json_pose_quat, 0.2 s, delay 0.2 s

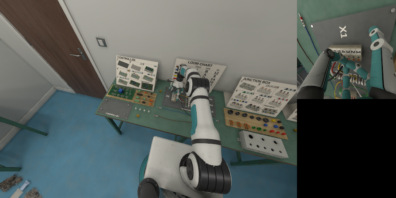R 688 104 904, -31 -1 -95, 45 -88 -13, 1, tips 0 -9 133, 90 -29 145, 4 4 131, -7 8 134, -89 -29 145. Base. Camera 13 206 1760, 53 14 -84, 25 -97 0
{"arm": {"position": [0.688, 0.104, 0.904], "rotation": [0.032, -0.958, -0.239, 0.154], "gripper": 0.001, "thumb": [0.000, -0.009, 0.133], "index": [0.090, -0.029, 0.145], "middle": [0.004, 0.004, 0.131], "ring": [-0.007, 0.008, 0.134], "little": [-0.089, -0.029, 0.145]}, "base": [0.000, 0.000, 0.000]}

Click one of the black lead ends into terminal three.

{"arm": {"position": [0.691, 0.106, 0.903], "gripper": 0.000, "thumb": [0.000, 0.000, 0.125], "middle": [0.000, 0.000, 0.126], "ring": [0.000, -0.002, 0.125]}}
